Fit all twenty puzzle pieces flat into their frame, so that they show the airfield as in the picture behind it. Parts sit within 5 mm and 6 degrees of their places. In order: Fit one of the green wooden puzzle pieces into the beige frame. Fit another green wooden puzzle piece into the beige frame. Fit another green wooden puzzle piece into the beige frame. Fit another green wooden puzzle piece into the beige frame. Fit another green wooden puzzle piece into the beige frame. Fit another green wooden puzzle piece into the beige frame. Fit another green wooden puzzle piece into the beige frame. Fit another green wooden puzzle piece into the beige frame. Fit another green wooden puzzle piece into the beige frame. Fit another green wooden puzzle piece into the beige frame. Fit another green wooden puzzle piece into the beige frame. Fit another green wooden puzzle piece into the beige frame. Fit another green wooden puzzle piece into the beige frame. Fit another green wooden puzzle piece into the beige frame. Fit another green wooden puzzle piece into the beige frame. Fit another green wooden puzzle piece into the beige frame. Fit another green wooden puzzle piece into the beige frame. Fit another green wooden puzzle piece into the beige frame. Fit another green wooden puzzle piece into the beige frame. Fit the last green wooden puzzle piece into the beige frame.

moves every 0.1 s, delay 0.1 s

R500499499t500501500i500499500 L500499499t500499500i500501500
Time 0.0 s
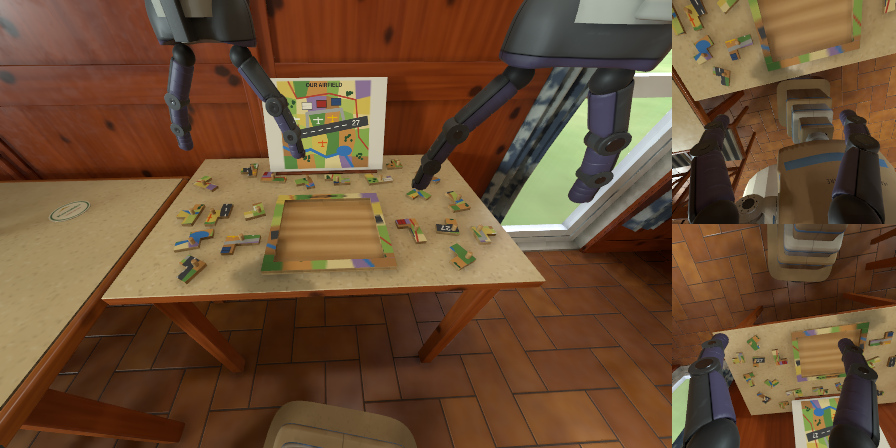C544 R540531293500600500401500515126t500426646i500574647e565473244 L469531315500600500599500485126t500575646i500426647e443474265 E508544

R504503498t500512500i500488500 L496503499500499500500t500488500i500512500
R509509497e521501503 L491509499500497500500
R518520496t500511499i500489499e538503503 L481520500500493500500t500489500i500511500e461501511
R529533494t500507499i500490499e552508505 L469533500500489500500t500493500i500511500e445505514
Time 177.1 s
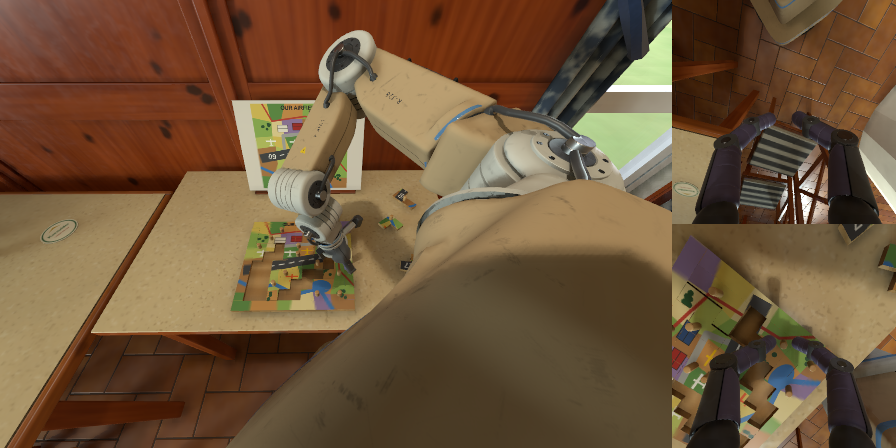C552 R508634323519597512564497423017t500483646i500517646e520533352 L390616197500600500536500407018t500517646i500483646e387528148 E449552

R549496527489480504500e604502517
R554498520490479505500e612511501
R555499510491479506500e610517481
R556500500491479506500
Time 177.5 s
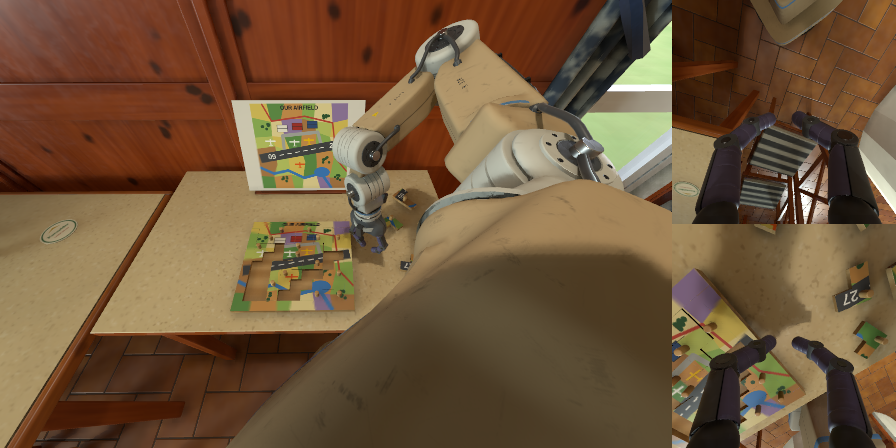C552 R529632333511599501584492447017t500483646i500517646e567536352 L390615197500600500536500407018t500517646i500483646e387527147 E449552

R555500491491479506500e589517452
R550502485493480507500e569505448
R545503483494482506500
R534507485496486504500
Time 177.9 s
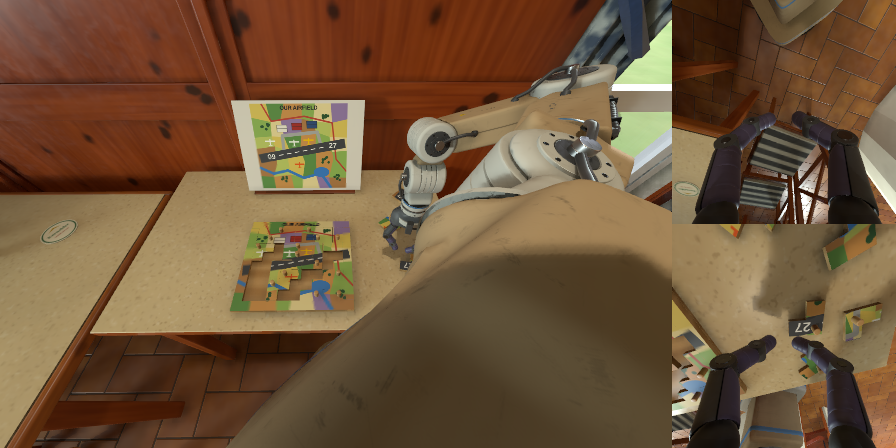C552 R552634328501599489598497478017t500483646i500517646e598540330 L390616197500600500536500407018t500517646i500483646e386527148 E449552

R520514488497491504500
R511513493499495502500
R505506496
hold
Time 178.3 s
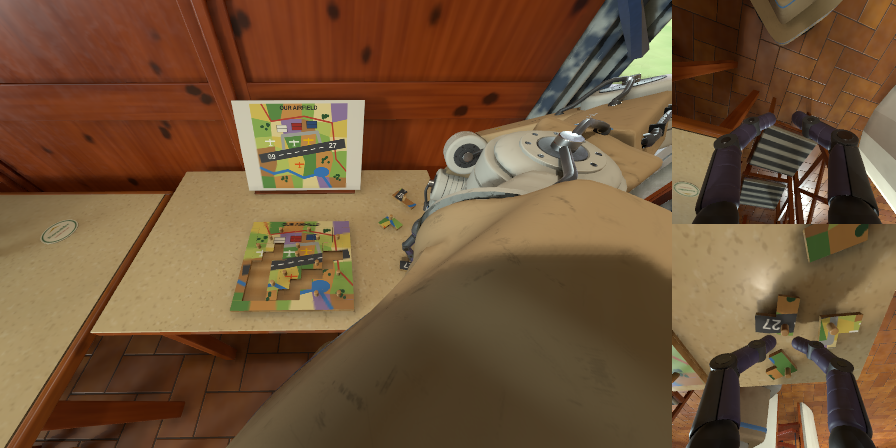C552 R558639324499599486599500487017t500483646i500517646e603540325 L390616197500600500536500407018t500517646i500483646e386527148 E449552

R501499499500500500500
hold
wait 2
R500498499
R499498499
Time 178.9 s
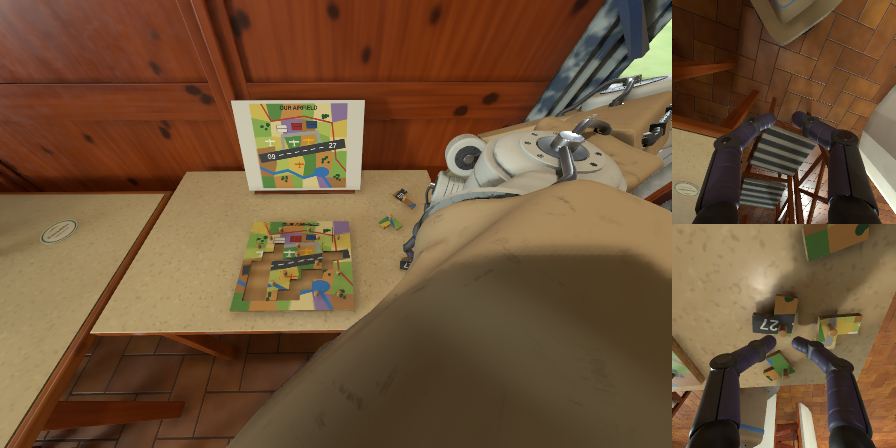C552 R558639324499599486599500487017t500483646i500517646e603540324 L390616197500600500536500407018t500517646i500483646e386527148 E449552

hold
R500499499
hold
hold
R501506499
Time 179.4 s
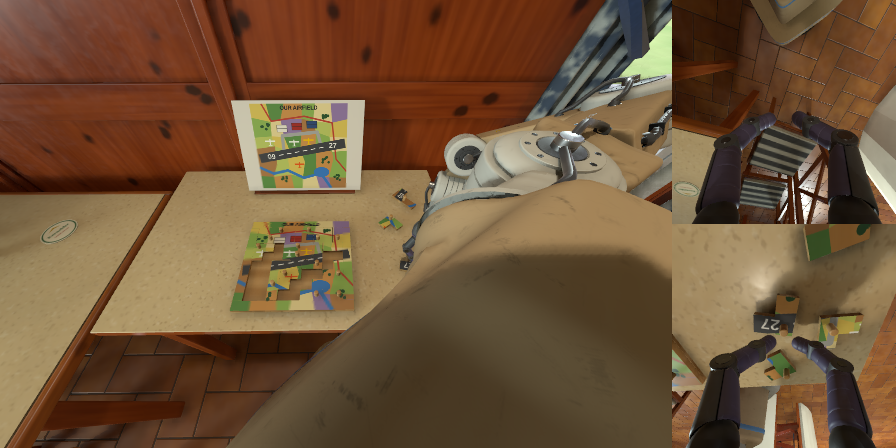C552 R558639324499599486599500487017t500483646i500517646e602540325 L390616197500600500536500407018t500517646i500483646e386527148 E449552

R500512499
R500512499
R501510499e493498509
R501508499e493496509
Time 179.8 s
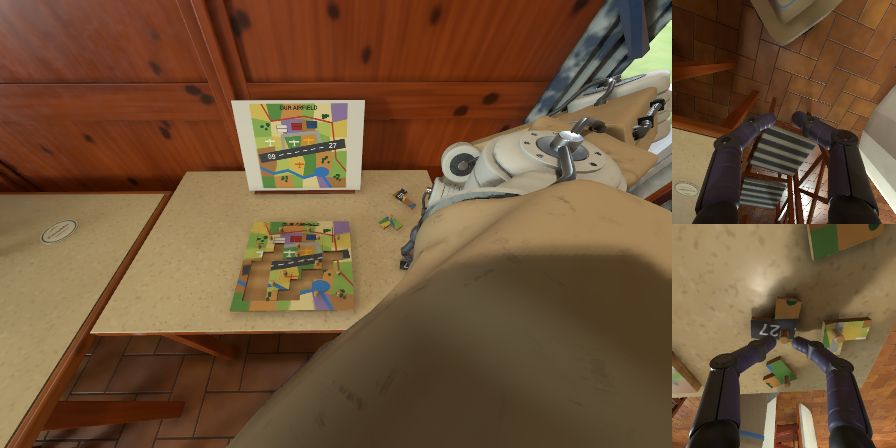C552 R558644324499599486599499487017t500483646i500517646e600539328 L390615197500600500536500407018t500517646i500483646e386527148 E449552

R500504499e495499505
R500501499e497499503
hold
hold
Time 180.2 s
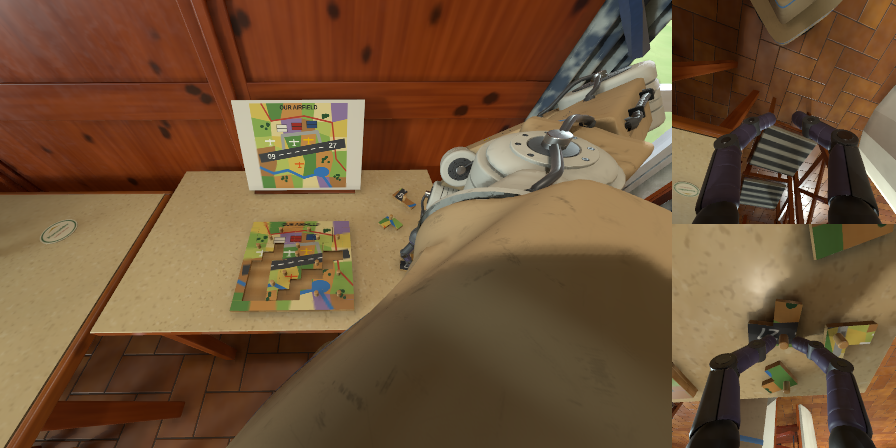C552 R558646324499599486599500487017t500483646i500517646e598539330 L390615197500600500536500407018t500517646i500483646e386527148 E449552

Rt500505500i500496500
hold
hold
Rt500505500i500496500
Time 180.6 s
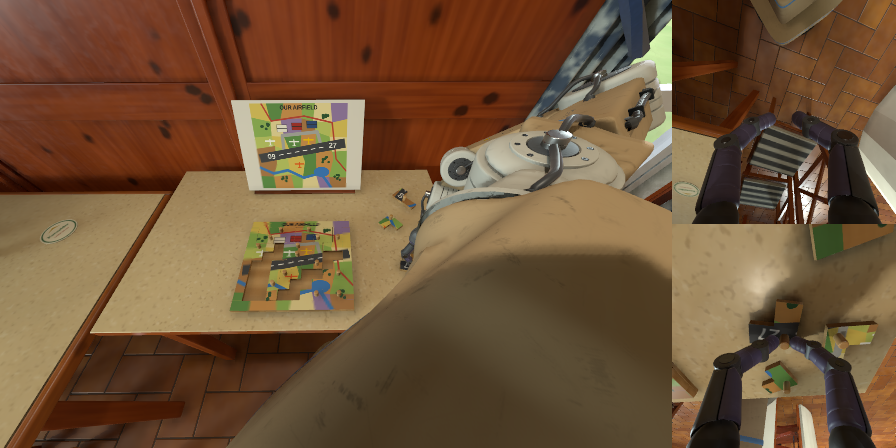C552 R558646324499599486599500487009t500488646i500514647e599539330 L390616197500600500536500407018t500517646i500483646e386527148 E449552

Rt500501500i500501500
Rt500504498i500494498
Rt500507496i500488495
Rt500510495i500483493
R500497499i500485493
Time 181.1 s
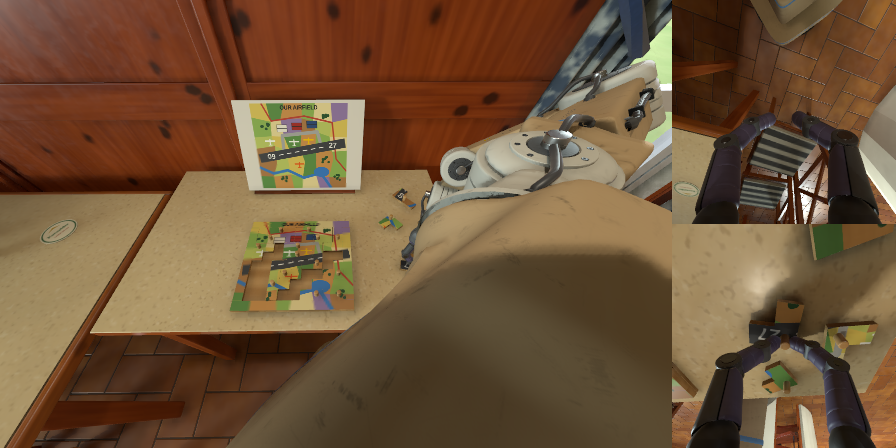C552 R558646324499599486599500487007t500489645i500513646e599539330 L390615197500600500536500407018t500517646i500483646e386527148 E449552

R500487499
R500476500500501500500
R497472503500506500500
R492475507500513500500
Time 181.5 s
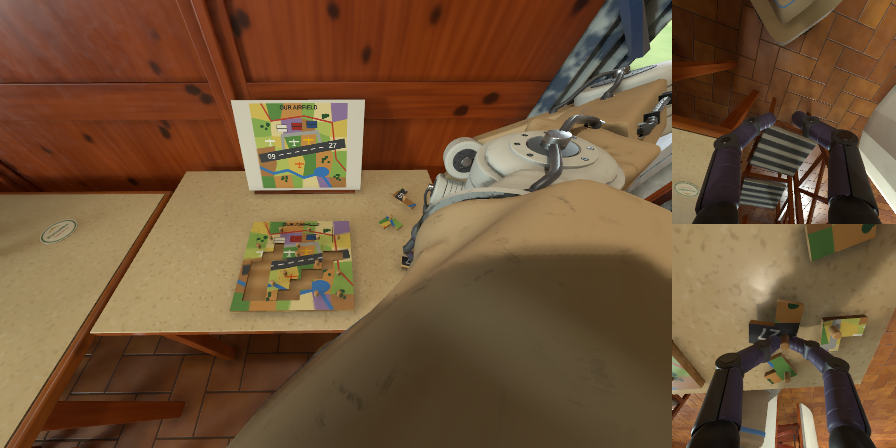C552 R557636325497599487598500481006t500489645i500512646e602537326 L390615197500600500536500407018t500517646i500483646e386527148 E449552

R484482514500526500500
R477489520500538500500e493504509
R472494522500544500500e489507514
R470496520500545500500
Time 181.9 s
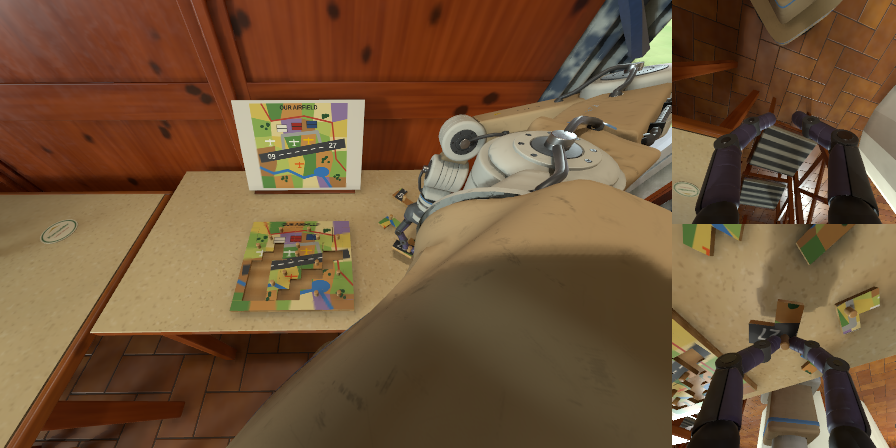C552 R548632333492599490578500437006t500489645i500512646e599538329 L390615197500600500536500407018t500517646i500483646e386527148 E449552

R467497517500546500500
R465498515500548500500
R463498511500548501500
R462498507500548501500
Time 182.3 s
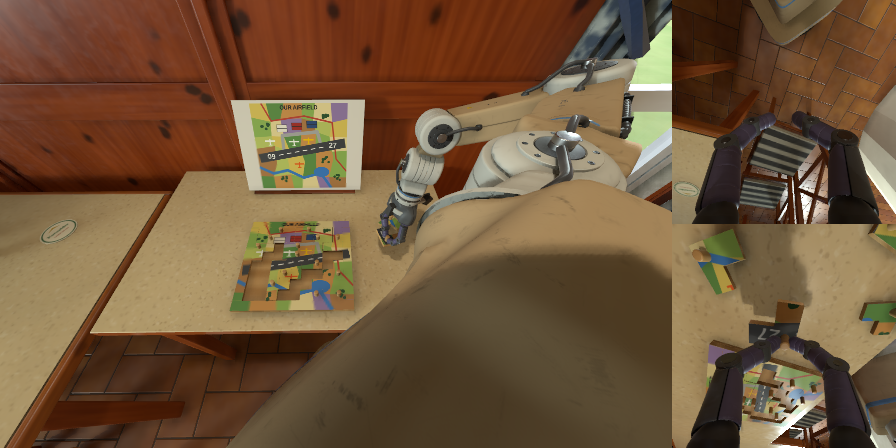C552 R533632340487599497520500402006t500489645i500512646e590539339 L390616197500600500536500407018t500517646i500483646e387527148 E449552

R461498503500548500500
R461499500500547500500
R461499496501547500500e444502528
R463499492500546500500e438500523
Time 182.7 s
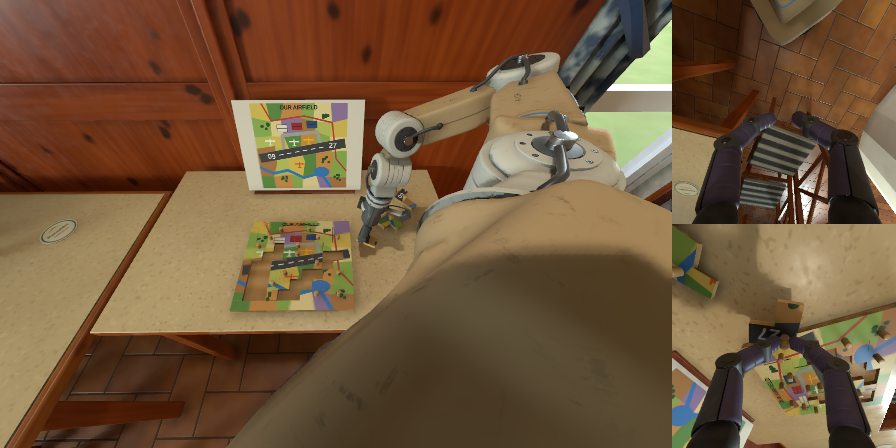C552 R516632341488599507451500413006t500489645i500512646e570540351 L390615197500600500536500407018t500517646i500483646e387527148 E449552

R462498489500547501500
R464500486500546501500
R468502486500543500500e432497504
R473503487500537500500e438490498
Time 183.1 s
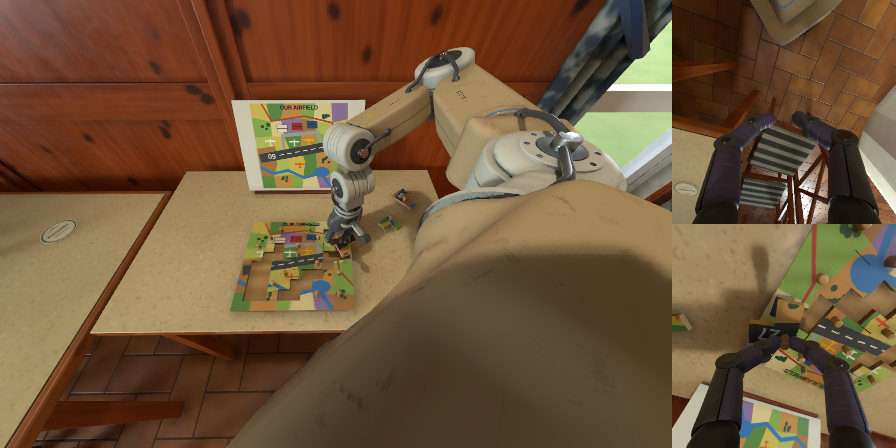C552 R500633336495599513408500462006t500489645i500512646e541540356 L390616197500600500536500407018t500517646i500483646e387527148 E449552

R481507490500527500500e455492496
R489511493500516500500
R496513497500507501500
R500513499500502501500
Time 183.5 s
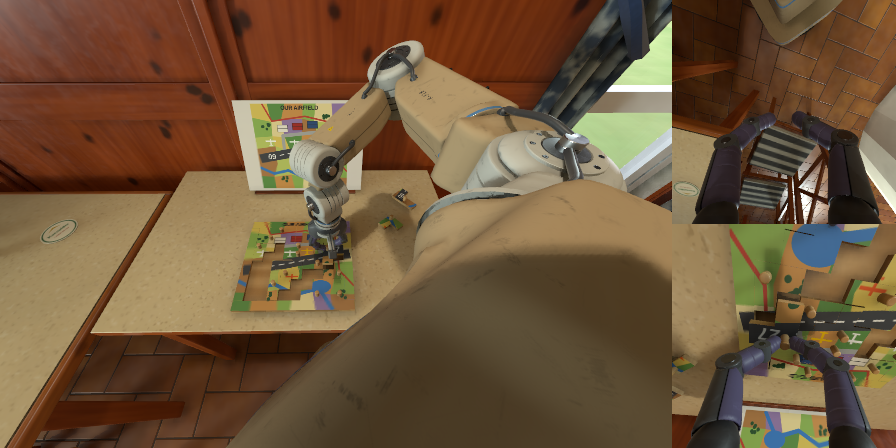C552 R494638333498599514401500489006t500489645i500512646e528540354 L390616197500600500536500407018t500517646i500483646e387527148 E449552

R502508500
hold
R501499499
hold
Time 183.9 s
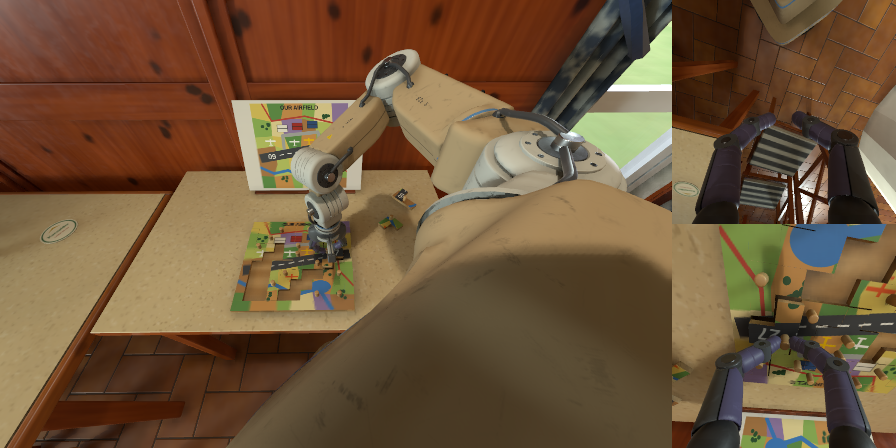C552 R494640333498599514401500489006t500489645i500512646e528542354 L390616197500600500536500407018t500517646i500483646e387527148 E449552

hold
R502502500500499500500
R502504499501498500500
R502504499
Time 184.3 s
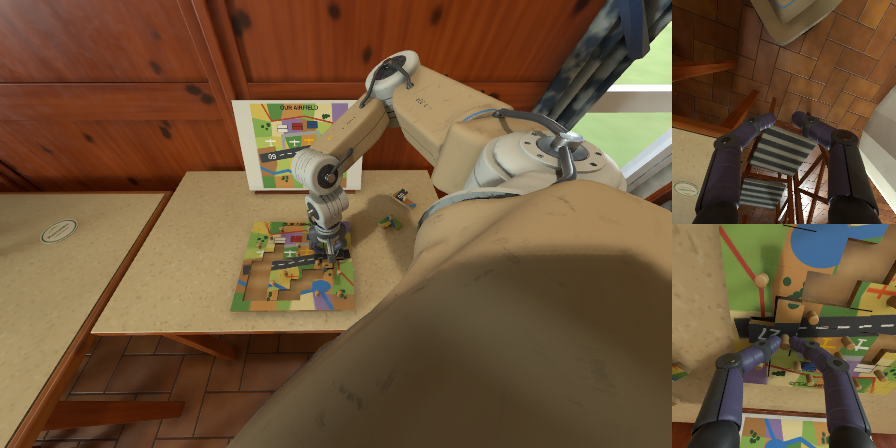C552 R495641333498599515401500488006t500489645i500512646e528543354 L390616197500600500536500407018t500517646i500483646e387527148 E449552

R501502499
R501503500
R501504500
R501503500
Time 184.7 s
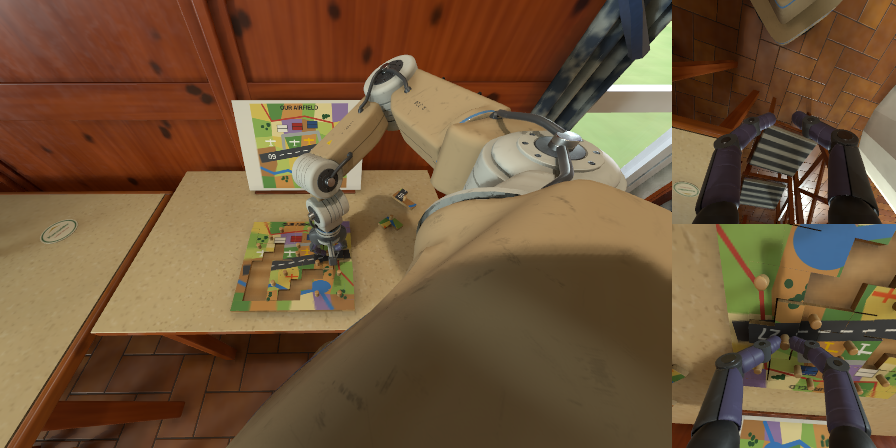C552 R495643333498599515401500487006t500489645i500512646e527544354 L390616197500600500536500407018t500517646i500483646e387527148 E449552

R501503500
R501502500
R501501500
R501500499
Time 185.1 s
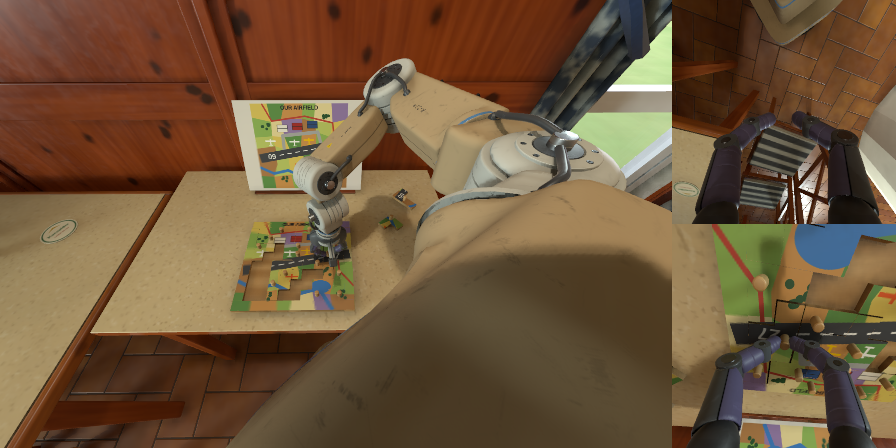C552 R495645333498599515401500487006t500489645i500512646e528545354 L390616197500600500536500407018t500517646i500483646e387527148 E449552

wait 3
Rt500505498i500493497
Rt500501500i500499500
Rt500498500i500502500
Rt500497500i500503500
hold
hold
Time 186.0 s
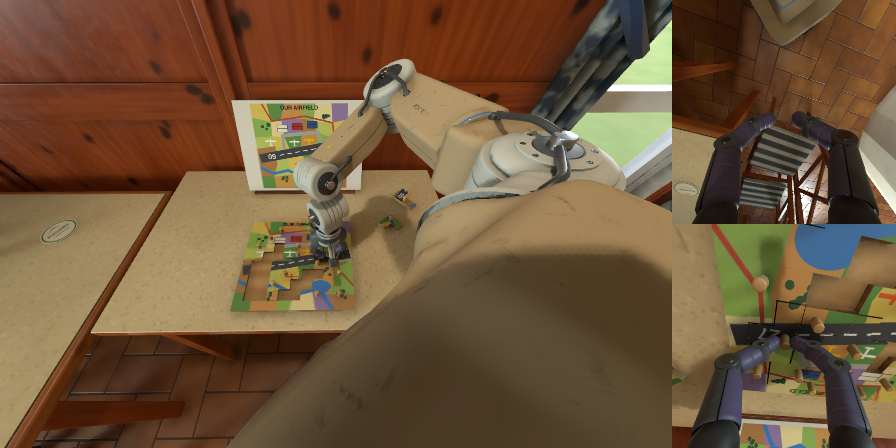C552 R495645333498599515401500487012t500486645i500515646e528545354 L390616197500600500536500407018t500517646i500483646e387527148 E449552

R501499500t500498500i500499500
Ri500499500
R501493500
R501481500
R504475501500497499500i500501500
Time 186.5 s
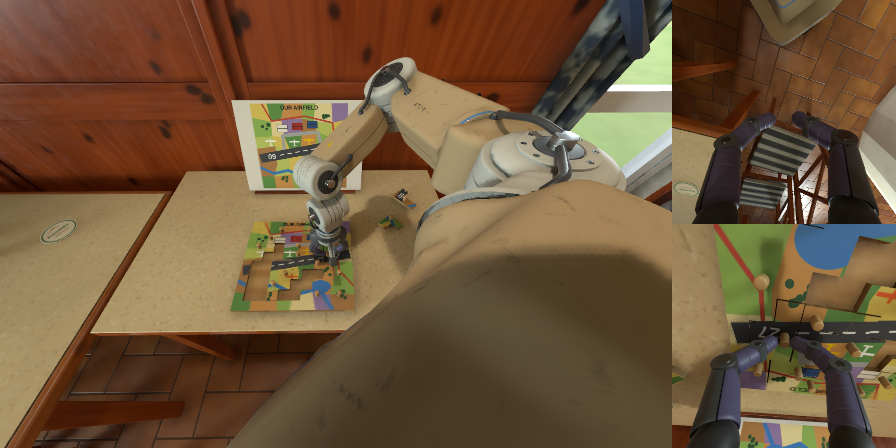C552 R495641333498599515401500487014t500484645i500515646e528543354 L390616197500600500536500407018t500517646i500483646e387527148 E449552

R510477505500491497500t500499500
R520483513500481494500i500502501
R533489523499468490500t500499501
R541493529498459487500e540490504
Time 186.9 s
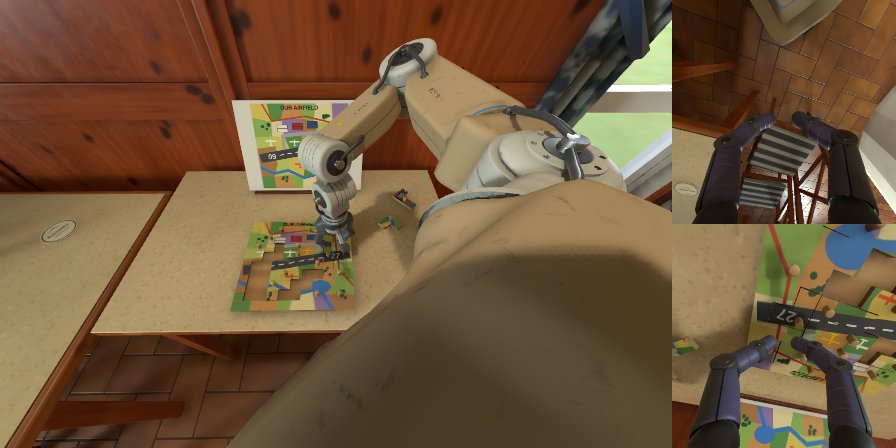C552 R503634339502599514409508459016t500483646i500516646e538538356 L390616197500600500536500407018t500517646i500483646e387527148 E449552

R544496531497456487500e541491501
R544497531495455487500
R546498532494454486500
R546499532494454487500
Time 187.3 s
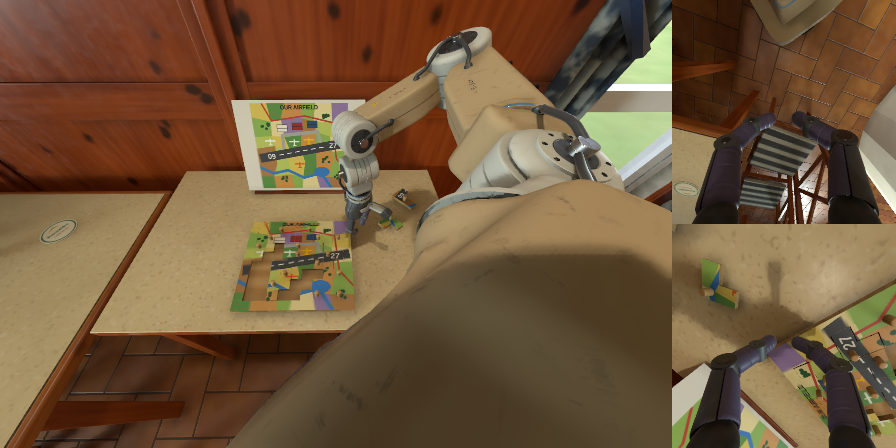C552 R525633354514598512465516408017t500483646i500517647e556535355 L390616197500600500536500407018t500517646i500483646e387527148 E449552

R545500531493454487500
R542502529492457488500
R539504527492461489500
R529507520494470492500
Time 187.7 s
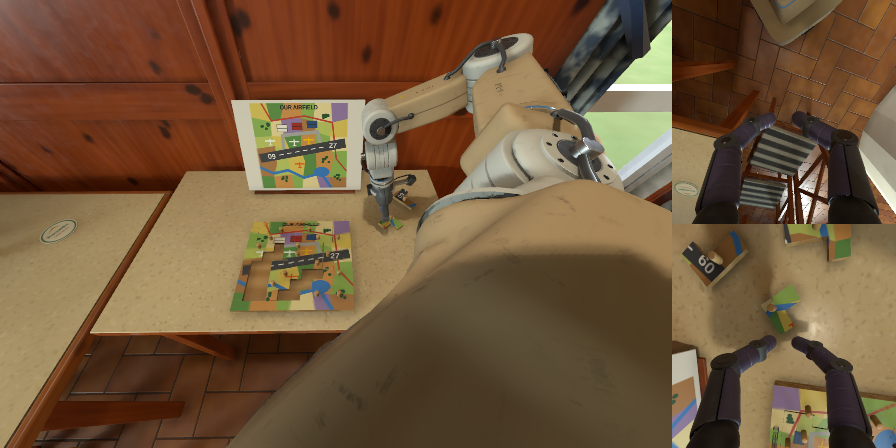C552 R541634365522597510520506402017t500483646i500517647e568536351 L390615197500600500536500407018t500517646i500483646e387527148 E449552

R519513513496479494500
R511512507498489496500
R504506503500495499500
hold
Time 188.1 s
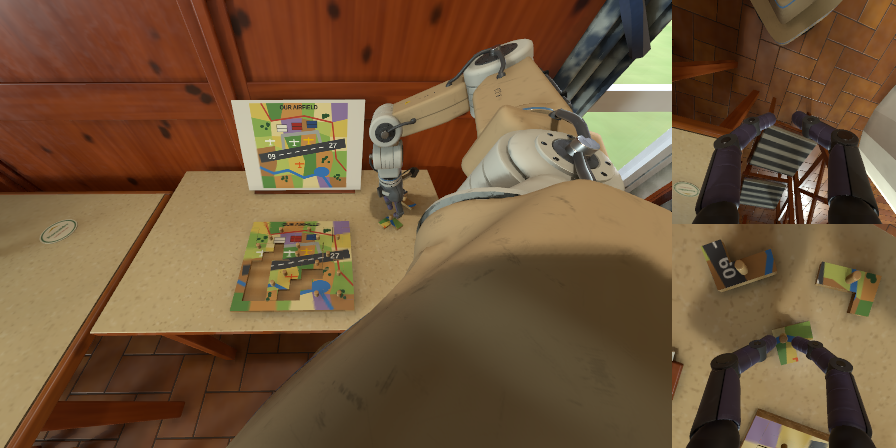C552 R547639369526596511540500408017t500483646i500517647e568538351 L390615197500600500536500407018t500517646i500483646e387527148 E449552

hold
hold
hold
R500505499
R500511498e494509501
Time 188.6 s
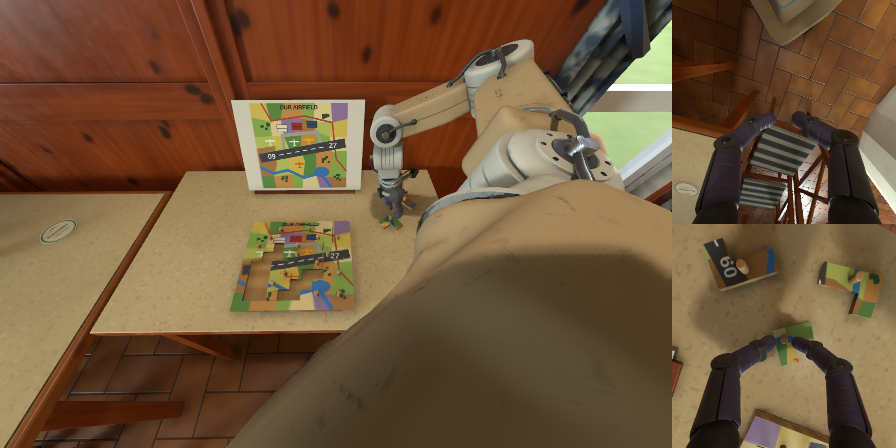C552 R546639369525596511540500408017t500483646i500517647e568538351 L390615197500600500536500407018t500517646i500483646e387527148 E449552

R500512499
R501510499
R500507499
R500504499
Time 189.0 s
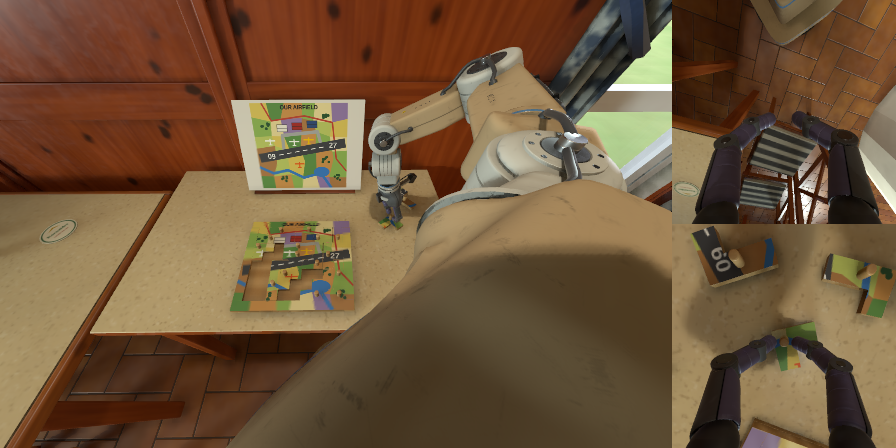C552 R546644369525596511540500408017t500483646i500517647e566541352 L390615197500600500536500407018t500517646i500483646e387527148 E449552

R500501499
hold
hold
Rt500506500i500495500
hold
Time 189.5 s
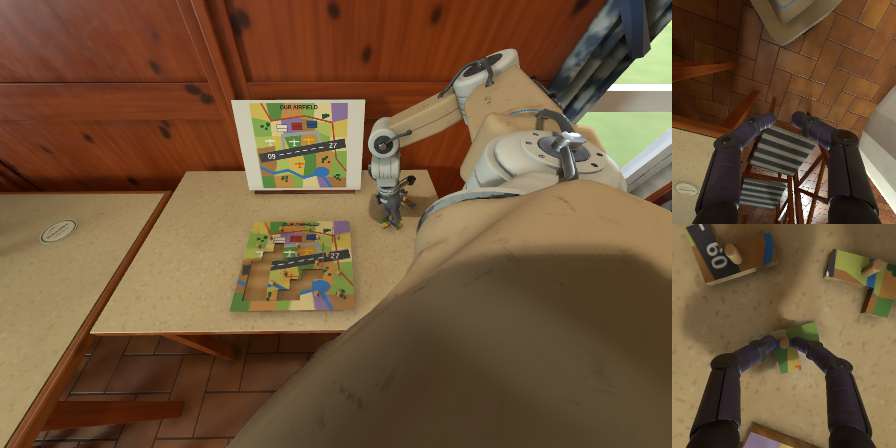C552 R546646369525596511540500408015t500484646i500516647e566541352 L390615197500600500536500407018t500517646i500483646e387527148 E449552

Rt500506500i500495500
R501499499t500501500
Rt500505498i500493497
Rt500509496i500487495
Rt500512494i500483492
